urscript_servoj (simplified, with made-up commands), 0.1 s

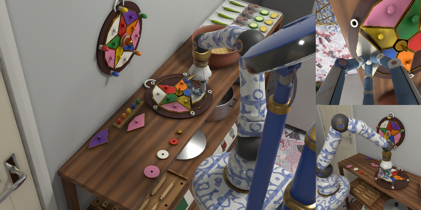R joints 46 23 21 106 -10 53 11, 439 -212 911, 0 0 -100, 85 -53 0, 7, tips 0 -10 146, 10 6 146, -11 6 146. Torso joints 471. Base. Camera -392 997 2179, 48 -55 -68, -75 -66 0
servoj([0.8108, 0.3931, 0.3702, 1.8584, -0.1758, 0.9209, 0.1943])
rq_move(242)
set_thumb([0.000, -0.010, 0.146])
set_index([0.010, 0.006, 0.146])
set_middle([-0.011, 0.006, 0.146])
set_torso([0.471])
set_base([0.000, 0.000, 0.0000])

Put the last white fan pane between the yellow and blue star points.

servoj([0.7871, 0.4257, 0.3486, 1.8826, -0.1974, 0.8683, 0.2415])
rq_move(255)
set_thumb([0.000, 0.001, 0.139])
set_index([-0.004, -0.002, 0.137])
set_middle([0.004, -0.004, 0.136])
